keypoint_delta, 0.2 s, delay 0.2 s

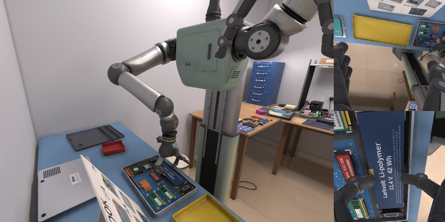R 20 455 596, 1 100 1, 80 -2 60, 37, tips 0 -31 129, 23 100 132, 0 24 131, -23 103 129. L 151 -31 254, 0 100 0, -64 0 77, 126, tips 0 76 145, 23 -74 147, 0 -74 147, -23 -74 147. Base. Camera 482, 1 28 96, 100 -3 0

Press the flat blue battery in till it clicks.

R500520501519500513481501485t500506500i500503497m500492500r500499500 L500500500 B500500500
